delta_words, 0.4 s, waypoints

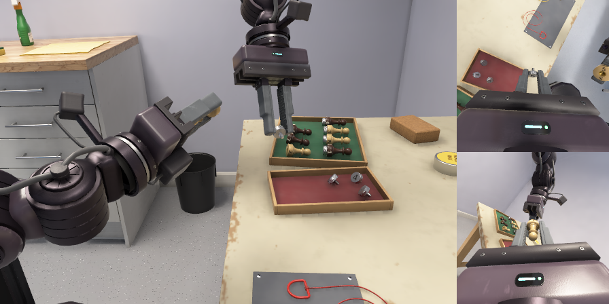R -38 157 465, 61 -15 78, 46 -73 -50, 26. L 65 207 520, 5 83 -56, -93 -16 -32, 19. Camera 350, -2 43 90, 100 5 0

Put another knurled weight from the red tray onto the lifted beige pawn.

R away 1 close 26 L left 48 up 47 near 5 tipnear 8 cw 40 tipright 6 close 19
